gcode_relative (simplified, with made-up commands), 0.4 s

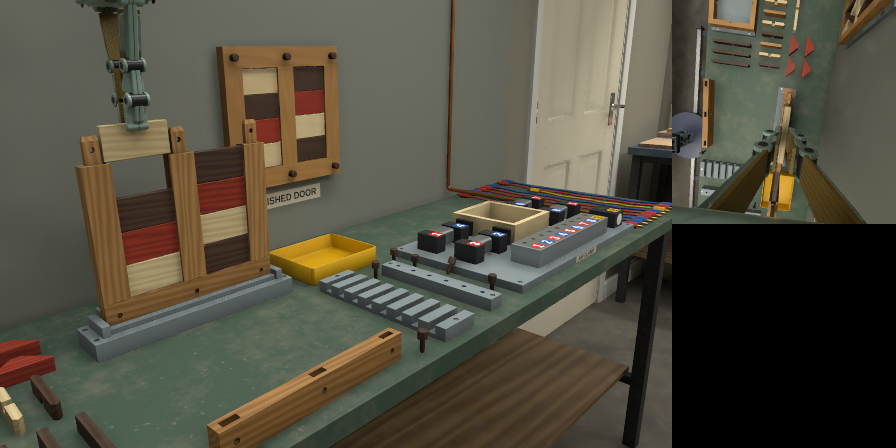R 938 435 343, 0 0 -100, 100 0 0, 11. Base. Camera 87 803 412, 71 -65 -28, -69 -73 -3

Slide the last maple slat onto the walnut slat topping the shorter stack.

G91 G1 X0.4 Y-0.8 Z-39.6 A0.0 B0.0 C0.0 S0.0
